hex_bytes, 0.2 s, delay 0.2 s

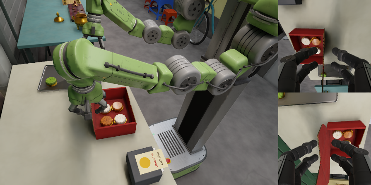R -184 453 697, -9 93 -35, 98 15 15, 30, tips 19 -23 147, 18 23 147, -18 22 147, -18 -23 147. L -128 450 378, -7 95 30, -97 1 -24, 30, tips 18 23 147, 18 -23 147, -18 -23 147, -18 23 146. Base. Camera 722, 6 69 72, 100 -9 0

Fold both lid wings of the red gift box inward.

7DE7AB7FD7668187DAC31800800800800800800800800800800800800801804802800800800C33800800800800800800800800800800800800800800800
